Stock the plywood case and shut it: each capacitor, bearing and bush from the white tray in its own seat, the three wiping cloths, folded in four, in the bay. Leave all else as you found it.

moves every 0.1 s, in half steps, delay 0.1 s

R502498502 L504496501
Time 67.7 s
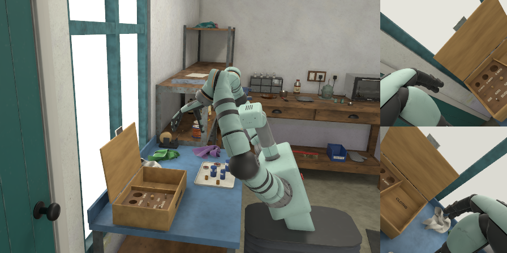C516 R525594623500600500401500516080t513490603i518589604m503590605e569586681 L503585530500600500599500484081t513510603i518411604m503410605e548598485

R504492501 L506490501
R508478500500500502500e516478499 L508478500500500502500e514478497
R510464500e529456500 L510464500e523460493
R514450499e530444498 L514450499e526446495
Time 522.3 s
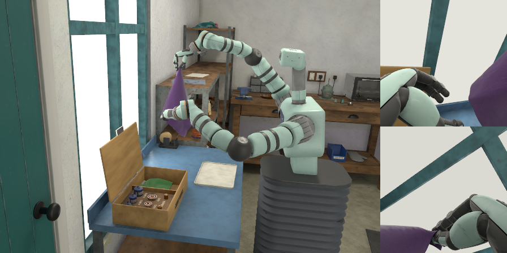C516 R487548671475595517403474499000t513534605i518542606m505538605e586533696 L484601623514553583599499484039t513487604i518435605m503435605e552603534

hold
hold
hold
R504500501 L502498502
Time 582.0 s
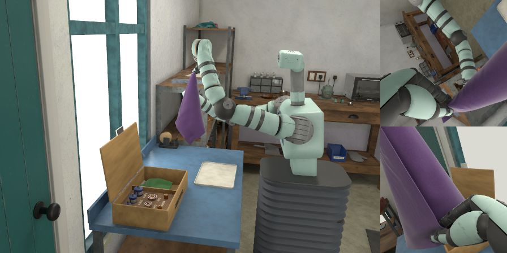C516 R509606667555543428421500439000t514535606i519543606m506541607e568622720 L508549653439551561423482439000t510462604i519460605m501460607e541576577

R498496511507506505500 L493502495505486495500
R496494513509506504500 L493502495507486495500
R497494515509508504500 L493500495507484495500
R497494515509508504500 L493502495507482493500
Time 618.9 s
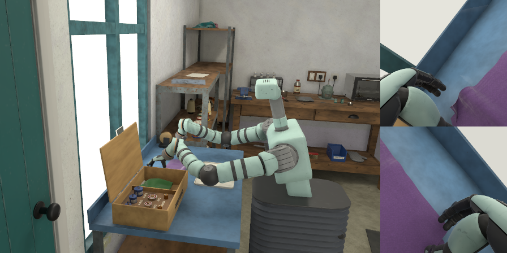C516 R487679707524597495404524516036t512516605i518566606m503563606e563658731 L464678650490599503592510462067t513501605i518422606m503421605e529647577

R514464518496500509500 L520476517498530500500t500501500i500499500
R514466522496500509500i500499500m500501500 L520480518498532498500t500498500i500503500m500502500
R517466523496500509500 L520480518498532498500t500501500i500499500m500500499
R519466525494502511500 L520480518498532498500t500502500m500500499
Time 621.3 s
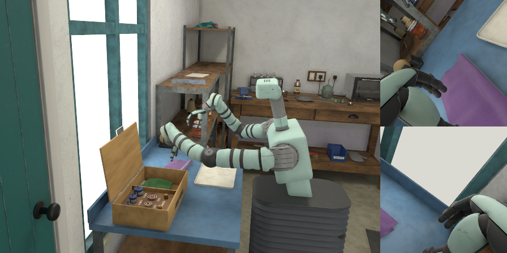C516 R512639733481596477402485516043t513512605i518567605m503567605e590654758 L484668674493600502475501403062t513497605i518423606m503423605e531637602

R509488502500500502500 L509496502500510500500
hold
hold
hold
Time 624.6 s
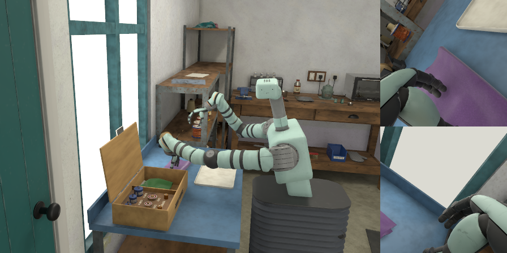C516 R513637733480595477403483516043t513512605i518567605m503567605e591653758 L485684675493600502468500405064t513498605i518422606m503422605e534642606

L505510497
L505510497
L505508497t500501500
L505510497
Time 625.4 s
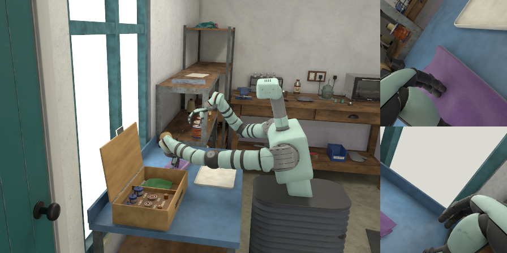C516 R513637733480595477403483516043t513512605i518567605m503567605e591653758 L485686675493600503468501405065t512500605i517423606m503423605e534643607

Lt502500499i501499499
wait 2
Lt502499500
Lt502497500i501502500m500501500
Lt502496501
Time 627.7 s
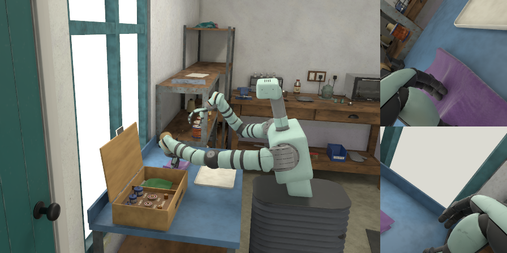C516 R513637733480595477403483516043t513512605i518567605m503567605e591653758 L485686675493600503468501405055t512497604i518429605m503429605e534643607

Lt500495500i500502500
L505508495t500494500
Lt500498500i500501500
Lt501487500i500508500m500504500
Lt502477498i500515499m500508499
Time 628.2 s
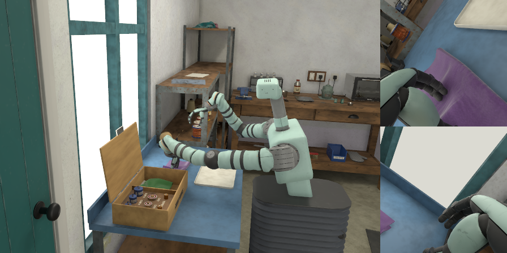C516 R513637733480595477403483516043t513512605i518567605m503567605e591653758 L485686675493600503468501405052t512495604i517430605m503431605e534643607

Lt503470495i500519497m500510498
L503506495t503474494i500518497m500510498
Lt502486496i500511498m500507499
L503504495t500500501i500501500m500502500
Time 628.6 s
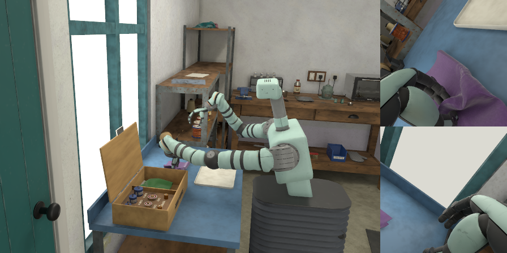C516 R513637733480595477403483516043t513512605i518567605m503567605e591653758 L485686675493600503468500405010t514467600i517448602m503442603e534643607

Lt499513504i501491503m500495502
Lt498519504i501487503m500492502
L503504495t499519503i501486503m500492502
Lt499517502i501486502m500493501
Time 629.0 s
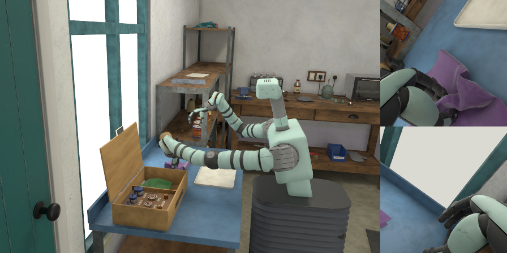C516 R513637733480595477403483516043t513512605i518567605m503567605e591653758 L485686675493600503468500405023t513476603i517444604m503439605e534643607

Lt500514501i501488502m500495501
Lt500511501i501489502
Lt501506501i500492502m500501501
Lt501492500i500501500m500502500
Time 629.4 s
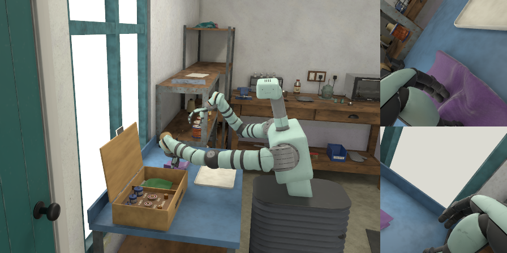C516 R513637733480595477403483516043t513512605i518567605m503567605e591653758 L485686675493600503468501405044t512491605i518436605m503433606e534643607

Lt501480498i500508499m500505499
Lt502471494i500514497m500507498
L503508495t503470491i500517495m500508497
Lt503479493i500514496m500508498
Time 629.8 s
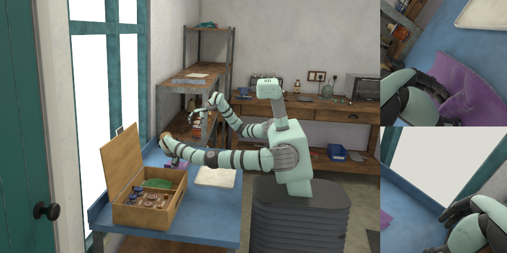C516 R513637733480595477403483516043t513512605i518567605m503567605e591653758 L485686675493600503467501405018t513472602i518444604m504439605e534643607

Lt501494498i500506499
L503504493t500502502i500501501m500501501
Lt499504502
L503506495t499505502i500500501
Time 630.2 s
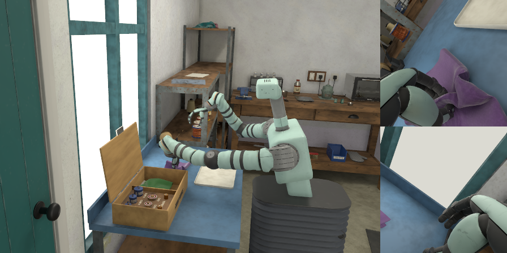C516 R513637733480595477403483516043t513512605i518567605m503567605e591653758 L485686675493600503468501405005t514464601i518449603m504445603e534643607

L503508495t499505502m500500501
Lt499506502i500497502
Lt499509503i500495503
Lt499509502m500500501
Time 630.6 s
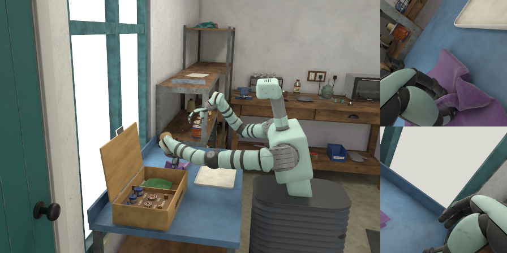C516 R513637733480595477403483516043t513512605i518567605m503567605e591653758 L485686675493600503468501405009t513469602i518450603m504445604e534643607

L503508493t500506502i500496502m500501501
Lt500499500i500498500m500501500
Lt501491498i500502499m500502499
L503508493t502487496i500505498m500504498
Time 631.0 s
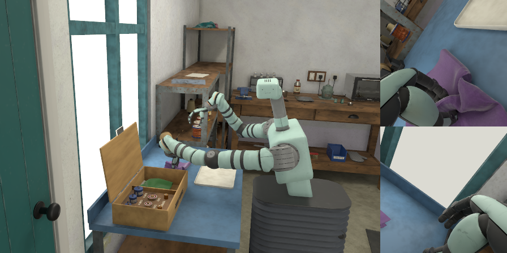C516 R513637733480595477403483516043t513512605i518567605m503567605e591653758 L485686675493600503468500405012t512472603i517450604m504445605e534643607

Lt502486495i500507498
Lt503483492i500511496m500506498
Lt502483492
Lt502483492i499512496m500504499
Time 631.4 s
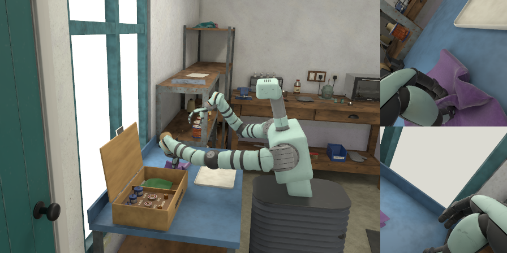C516 R513637733480595477403483516043t513512605i518567605m503567605e591653758 L485686675493600503468500405002t513465602i518451603m504450603e534643607

Lt502482492m500504499
hold
Lt503481491i500513495m500505498
Li500514495
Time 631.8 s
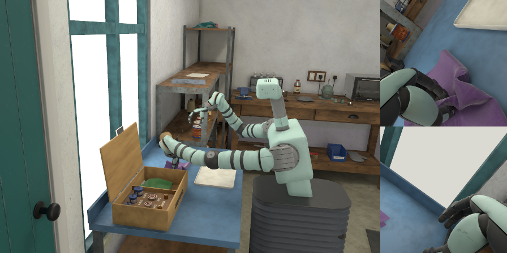C516 R513637733480595477403483516043t513512605i518567605m503567605e591653758 L485686675493600503468501405002t513465602i517451604m503450603e534643607

Lt503481491
hold
Lt502480490m501505498
hold
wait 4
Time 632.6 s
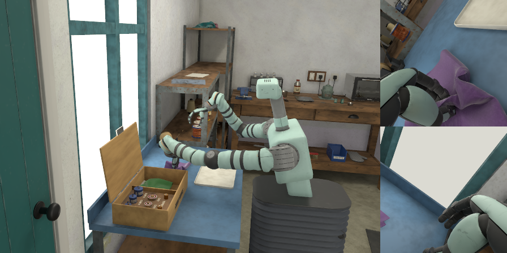C516 R513637733480595477403483516043t513512605i518567605m503567605e591653758 L485686675493600503468501405001t514465602i519452604m504451603e534643607

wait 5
L503500495
L505494495
L505486495i498514494
L505476493t502479490
L507470495
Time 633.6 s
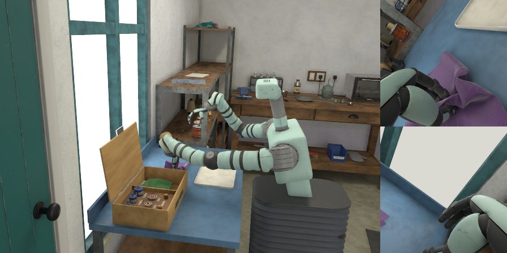C516 R512637733480595477403483516043t513512605i518567605m503567605e591653758 L485684675493600502468500405001t513465602i517452604m504452603e534643606

L507470495i499515494m500505498
L505472495
L505472495
L505472495
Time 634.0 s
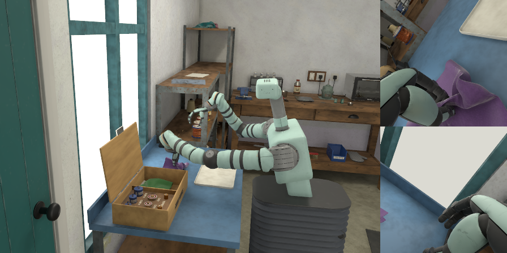C516 R513637733480595477403483516043t513512605i518567605m503567605e591653758 L485678674493600502468500405001t513465603i516451604m504452603e533641604

L505472495i501516493
L505474495
L505478497t503478489
L505484497m500505498
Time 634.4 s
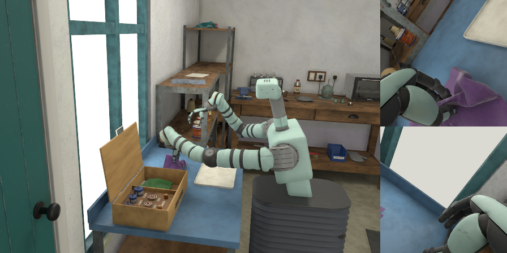C516 R513637733480595477403483516043t513512605i518567605m503567605e591653758 L486673674493600502468500405001t515465603i522452604m504452603e532639604

L503488495i495515494
L503492495
hold
Li498516493m500505498
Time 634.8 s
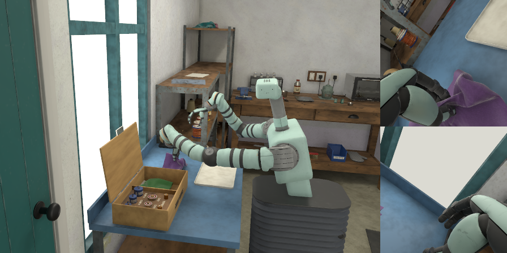C516 R513637733480595477403483516043t513512605i518567605m503567605e591653758 L486672674493600502468500405001t513465603i517452605m504453603e532639604

hold
L504496497m500505498
L505488497
L505480495
L505472495500498500500
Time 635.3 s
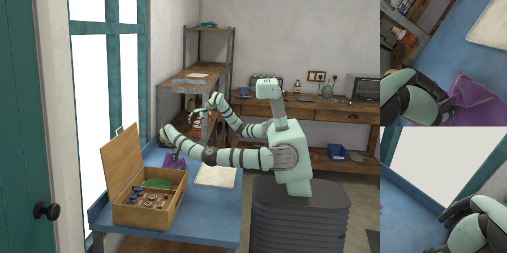C516 R513637733480595477403483516043t513512605i518567605m503567605e591653758 L486670674493600502468500405000t512465603i516452605m504453603e532638604

L507464495500496498500
L507462495
L507462495500496498500
L505462495
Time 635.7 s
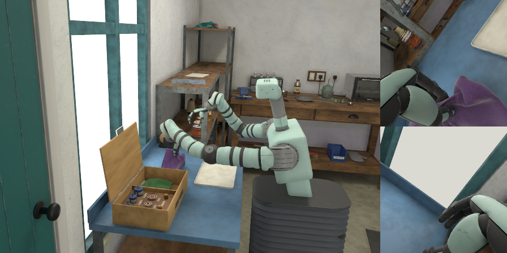C516 R513637733480595477403483516043t513512605i518567605m503567605e591653758 L486663674495600502470500405000t512465603i516452605m504453603e531635603

L505464495500496500500
L507464493500494500500
L509464492500494498500
L510466490502494498500
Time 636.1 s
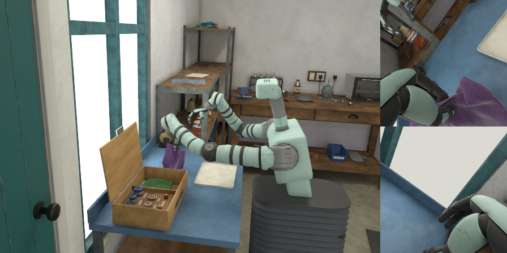C516 R513637733480595477403483516043t513512605i518567605m503567605e591653758 L487655673495600501474500404000t512465603i516452605m504453603e531631602

L510468488502490498500
L512470487500488498500
L513470485500486498500
L515470485500486498500
